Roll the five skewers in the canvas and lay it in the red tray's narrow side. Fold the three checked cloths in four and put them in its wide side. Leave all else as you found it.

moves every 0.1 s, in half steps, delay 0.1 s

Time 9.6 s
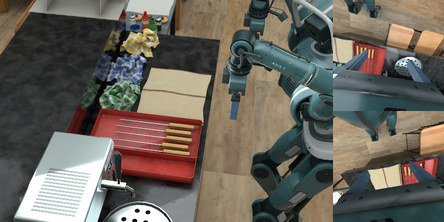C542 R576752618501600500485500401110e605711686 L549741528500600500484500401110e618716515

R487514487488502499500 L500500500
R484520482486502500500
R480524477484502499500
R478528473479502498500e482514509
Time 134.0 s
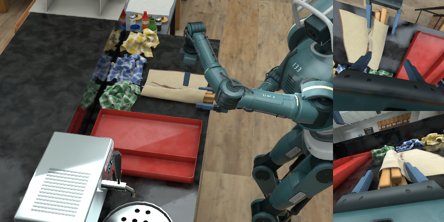C542 R532833643401500515515500599091e627850696 L519800633491600501485500401090e551762565

hold
R501502503500500500494
R502502508
R502502508500500500494e498496513
R501502506
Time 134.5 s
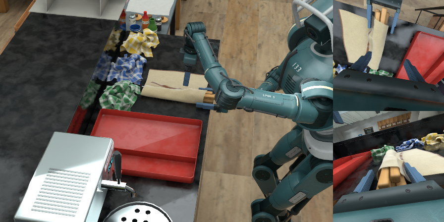C542 R532833643401500515515500599085e627850696 L519800633491600501485500401090e551762565

R499502504500500500494
R501502503
R502502501500500500494
hold
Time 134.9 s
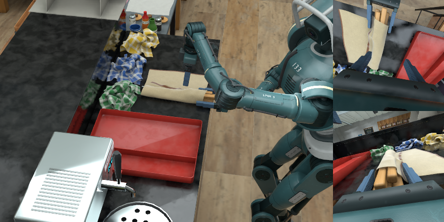C542 R532834644401500515515500599075e627850698 L519800633491600501485500401090e551762565

R500500500500500500494
hold
R500500500500500500494
hold
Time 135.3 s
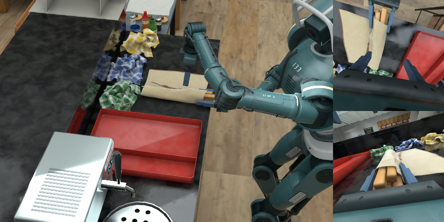C542 R532834644401500515515500599063e627850698 L519800633491600501485500401090e551762565

R500500500500500500494
hold
hold
hold
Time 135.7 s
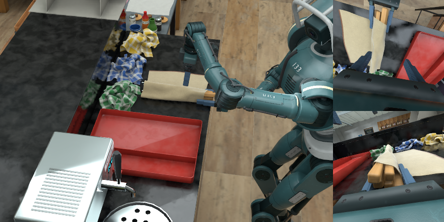C542 R532834644401500515515500599055e627850698 L519800633491600501485500401090e551762565

R500498500500500500494
hold
R500498500500500500494
hold
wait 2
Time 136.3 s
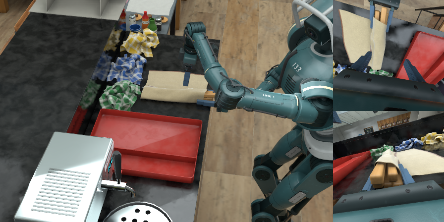C542 R532834644401500514514500599054e627850698 L519800633491600501485500401090e551762565

hold
hold
hold
hold
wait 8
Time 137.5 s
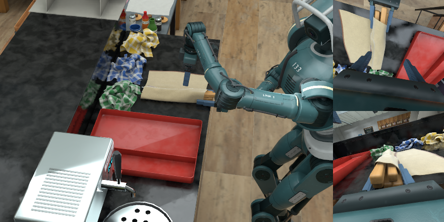C542 R532834644401500514514500599054e627850698 L519800633491600501485500401090e551762565

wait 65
R501496503486500503492
R501492506471500504500
R501492506463500504500
R501492506463500504500
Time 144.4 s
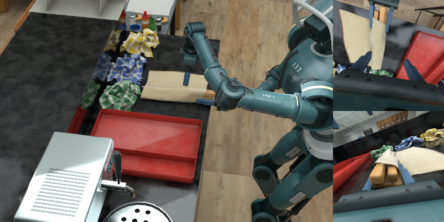C542 R532833645401501514514511598054e628850698 L519800633491600501485500401090e551762565

R501492506463500504500
R501492506464500502500
R501492506464502502500
R502492504463502504500
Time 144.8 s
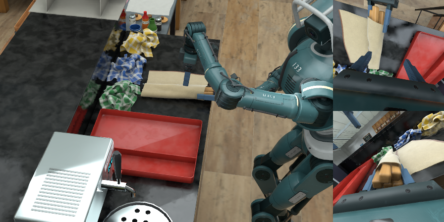C542 R532831646401503514514538592053e630851696 L519800633491600501485500401090e551762565

R503494507463500504500
R502494508463500504500
R500494510463502504500
R503494509463502504500
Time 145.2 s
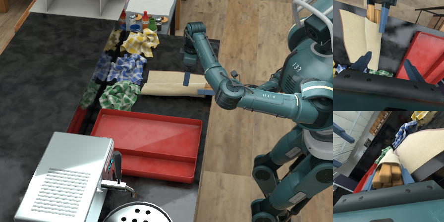C542 R533829648401504514514562577053e633852694 L519800633491600501485500401090e551762565

R503496509463502504500
R502496508463502504500
R500496510465502505500
R502496511465502505500
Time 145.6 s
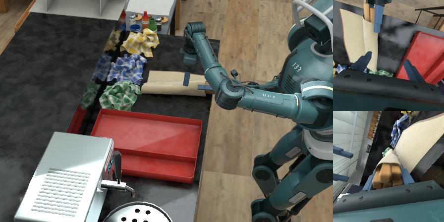C542 R533828650401506514513581557053e636853692 L519800633491600501485500401090e551762565

R502496511465502505500
R502498511465502505500
R502498511464502507500
R504498512464502507500
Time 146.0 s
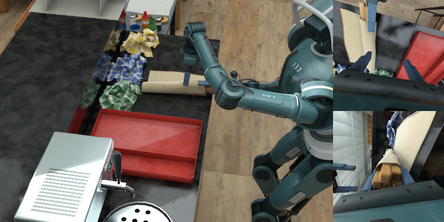C542 R533827652401507514511594532053e640854690 L519800633491600501485500401090e551762565

R502498511465502505500
R501498513465502505500
R502498511466502508500
R504498512466504508500e516502491
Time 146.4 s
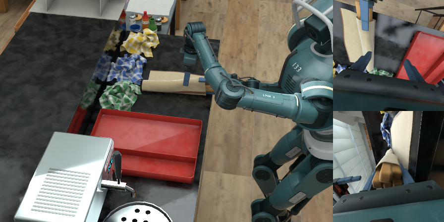C542 R534827655401507514508600505053e644854687 L519800633491600501485500401090e551762565

R504498512465504505500e514502490
R502498511465502505500
R502498511466502508500
R502500511466502508500
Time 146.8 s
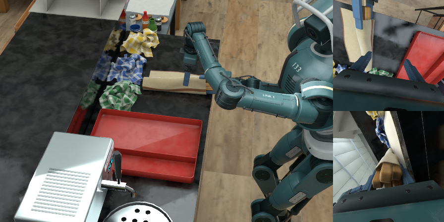C542 R534827658401507514503597478053e647855685 L519800633491600501485500401090e551762565

R501502513464502507500
R502502511467502506500e511500498
R503502507481502504500
hold
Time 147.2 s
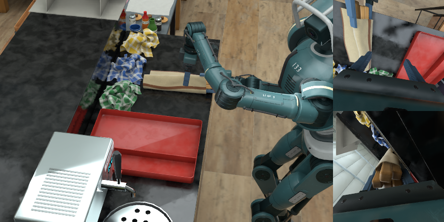C542 R535827660401506514498588452053e651855682 L519800633491600501485500401090e551762565

R500500500
hold
hold
hold
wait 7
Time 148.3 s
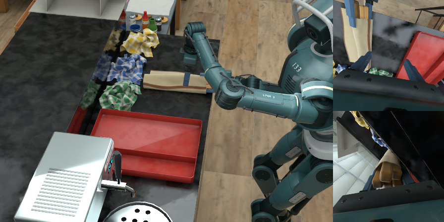C542 R535827661401506514498587450053e651855683 L519800633491600501485500401090e551762565

hold
hold
hold
hold
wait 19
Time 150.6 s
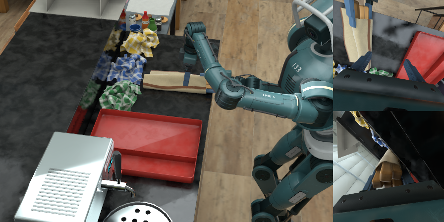C542 R535827661401506514498587450053e651855683 L519800633491600501485500401090e551762565

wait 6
R501502506485500504500
R502504508470500509500e511500498
R502504508466502508500
R500504510464502507500e509498497
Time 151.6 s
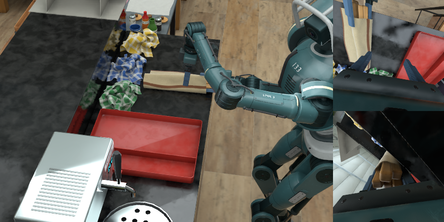C542 R535828662401505514495580441053e652855682 L519800633491600501485500401090e551762565

R500504510464502507500e510498500
R500504510466502508500e510498500
R502502508466502508500e512500493
R503502509466500508500e511500495
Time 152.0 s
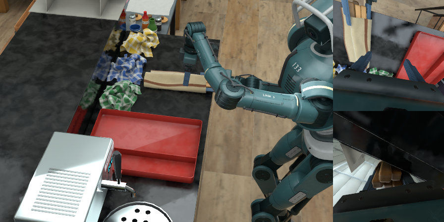C542 R535829664401504515491561421053e654854681 L519800633491600501485500401090e551762565

R503502509466500508500e512500493
R502502508466500508500e507498497 L500500500
R502502508464502507500e504498501
R500502510464502507500
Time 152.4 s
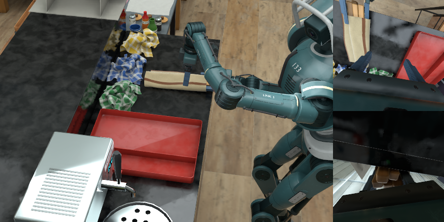C542 R535830666401503514488537408053e657854680 L519800633491600501485500401090e551762565

R500500510464500507500e507500497
R502502508465500505500e507500497
R502504511465500505500e507500497
R502504511464502507500e507500493
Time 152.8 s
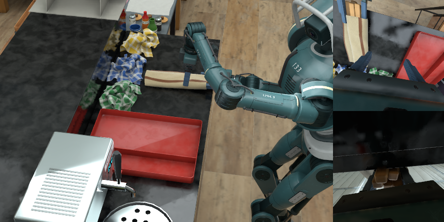C542 R536829668401502514486510401053e658854680 L519800633491600501485500401090e551762565

R500506510465502505500e506498495
R500506510463500504500e507498490
R500506510463500504500e508500484
R502506508463500504500e507500490
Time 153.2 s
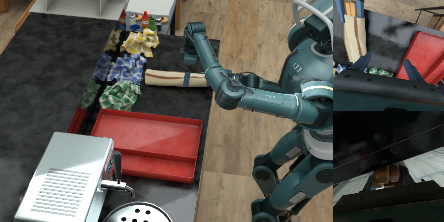C542 R536829670401502514486482403053e659854679 L519800633491600501485500401090e551762565

R502504508463502504500
R502502508463502504500e503498488
R500500507463500504500
R502498508463500504500e502500497
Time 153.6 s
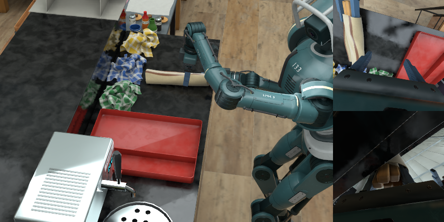C542 R536829672401503515485456412053e660854676 L519800633491600501485500401090e551762565

R503496509465502505500
R502494511465502505500
R502494511465502505500e500500500
R502494511463502504500e499500502
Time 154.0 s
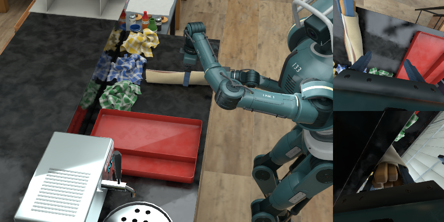C542 R537829674401504515486433427053e660854674 L519800633491600501485500401090e551762565

R502494511465502505500
R500494510465502505500
R500496510465502505500
R503496509467502506500e499500497
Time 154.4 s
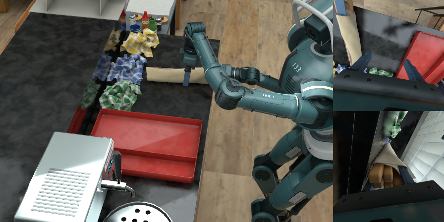C542 R537828676401506515487415449053e660854673 L519800633491600501485500401090e551762565

R503496507479500503500e501500506
hold
R500498500499500502500
hold
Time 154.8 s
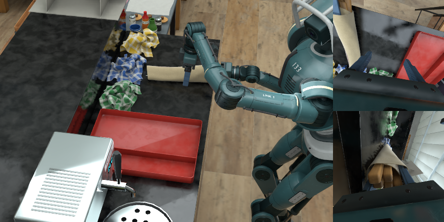C542 R537827678401507514488408463053e660854672 L519800633491600501485500401090e551762565

hold
hold
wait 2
R501498506486500503500 L503502509503500499500
R500498510469502506500 L507506522507500497503
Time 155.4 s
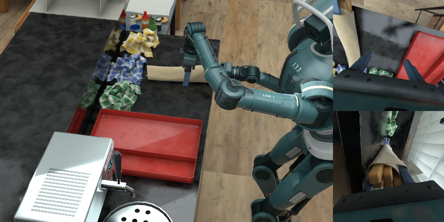C542 R537827678401506514489408463053e660854672 L519800633491600501485500401090e551762565

R502498511464502507500e502500494 L510508528508500496500
R502498511464502507500e502500501 L509508530508500496500
R502498511464502507500e502500501 L511510534509500497500
R502500511464502507500e501500496 L511510537508500498500
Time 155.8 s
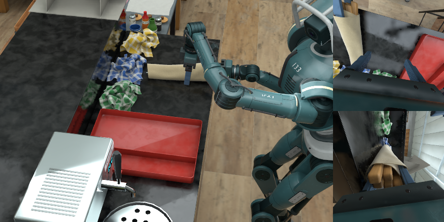C542 R537827680401506514492401488053e660854671 L521801639493600507485506401093e551764567

R502500508464502507500e502500494 L511510537507500497500
R502498508465502505500 L511510537508500496503
R502498508465502505500e501498496 L513512538509502497500
R502498508464502507500e501500503 L512512539508502498503
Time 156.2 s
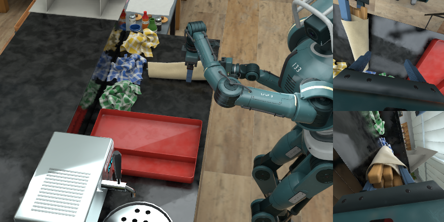C542 R538827682401506514496401515053e661853670 L523803647496599513486512402095e551766572

R502500508464502507500 L514512541507500497500
R502502508466502508500e502500497 L512512542508500496500
R503502507466502508500e505498503 L512512539509500497500
R502504504466502508500e505498503 L514512541509500497500
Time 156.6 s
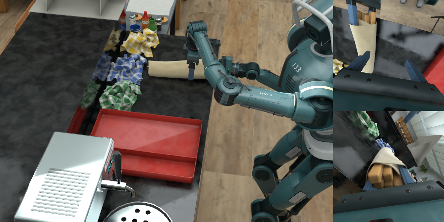C542 R538827684401506514501409542053e661853669 L525806656498598518485518403098e552769577

R501504503466502508500e503498499 L512510539508500498500
R500504500467502506500e502500501 L511510537507502497503
R500500500479502505500e502500511 L507506522504500498500
R500498500493500503500e503500521
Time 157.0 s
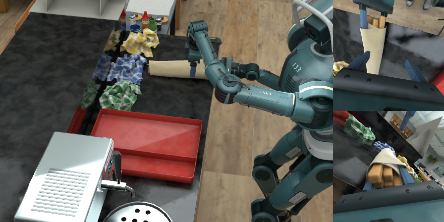C542 R538828685401505514505424564053e662853670 L528809664500597524485524404099e553771582

Re501500523 L502500501
R499502497488500504500 L504504512504500498500
R501504496474502506500 L506508526507502497500
R501502496479502505500e502500487 L505506521
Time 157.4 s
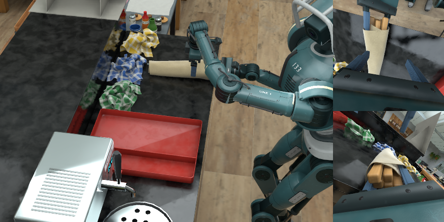C542 R538829685401504514507428569053e662853672 L529809667501597526486526404101e553772583

R499500497492500502500
Re500500524 L502498501502500501503
R499500497488500504500 L503502509504500498500
R500504493474500506500 L507506522507500497500
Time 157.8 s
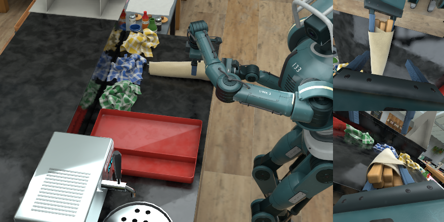C542 R538829684401504515508435576053e662853673 L529810669502596528485528405105e553772585

R499504494477500506500e502500489 L506506519
Re501502513 L502502508
Re500502524 L501500503
R499500497491500503500 L503502507503500499500
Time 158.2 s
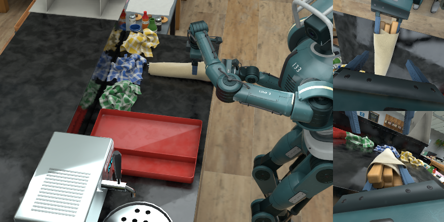C542 R538830683401503514510447584053e663853672 L530811673503595531486531406104e554774587

R500502493476500508500 L506504516507500497500
R500504493477502506500 L506504516
hold
hold
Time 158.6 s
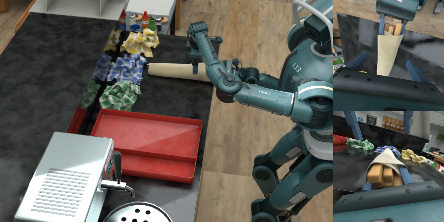C542 R538830682401502514512457590053e663853669 L531812675504594534486534407104e554775588

hold
hold
L501514506501500498497
L504528512503500499495
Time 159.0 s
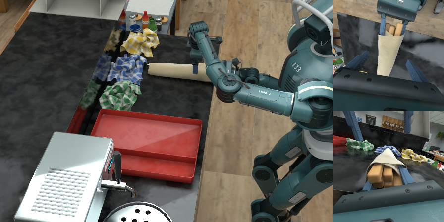C542 R538831682401502515513459590053e663853669 L531812676504594534486534407104e554775588

L504534515503500499500e501516503
L505532513503500499497e502512501
L504530512
L504530512503500499500
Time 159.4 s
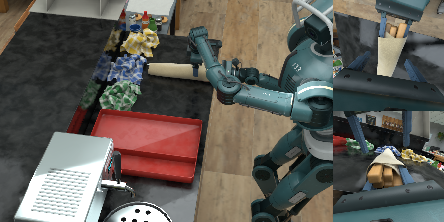C542 R538831682401502515513459590053e663853669 L532819679505593536486536408096e555778589

L502528511
L502526511503500499495
L502524511
L503522509
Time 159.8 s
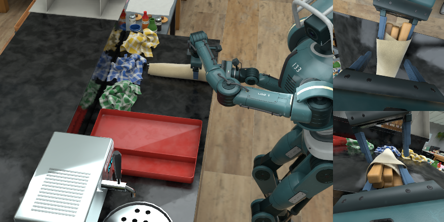C542 R538831682401502515513459590053e663853669 L532825681505593537487537408091e555782591

L502520508
L502520508500500500497
L502520508
L500516507
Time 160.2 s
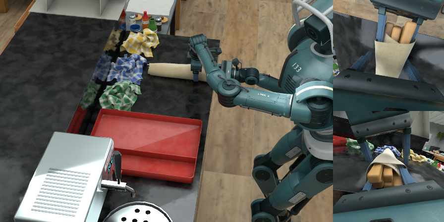C542 R538831682401502515513459590053e663853669 L533830683505593537487538408088e556784593

L499510504
hold
hold
hold
L501500498500500500495
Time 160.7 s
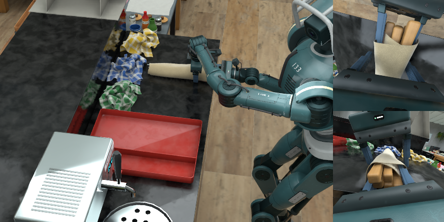C542 R538831682401502515513459590053e663853669 L533832684505593537487538408088e557785594

L501502498
L500504500500500500495
L500504500
L500504500500500500495
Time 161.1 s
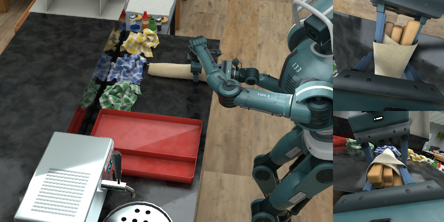C542 R538831682401502515513459590053e663853669 L533833684505593537487538408079e557786594

hold
L500502500500500500495
hold
L500500500500500500495
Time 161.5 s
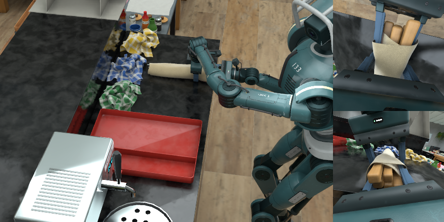C542 R538831682401502515513459590053e663853669 L533833684505593537487538408069e557786594

hold
L500500500500500500497
hold
hold
